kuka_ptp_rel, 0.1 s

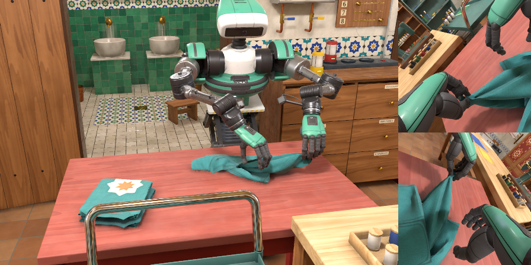R joints 95 18 -77 44 99 -61 -37, 712 -76 70, 0 0 -100, 55 84 0, 50, tips 15 14 125, 21 79 126, 4 79 125, -13 80 122, -27 81 110. L joints 86 29 -66 74 55 -68 28, 696 110 80, 0 0 -100, -97 25 0, 0, tips 17 -46 121, 23 -60 126, 5 -55 124, -12 -52 122, -27 -55 109. Torso joints 174. Base. Camera 1876 -392 644, -93 10 -36, 12 99 -1

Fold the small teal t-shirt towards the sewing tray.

R: PTP_REL {A1 -0.78, A2 -1.21, A3 0.17, A4 -1.74, A5 -0.16, A6 0.65, A7 -0.96}
R: GRIP(49.3)
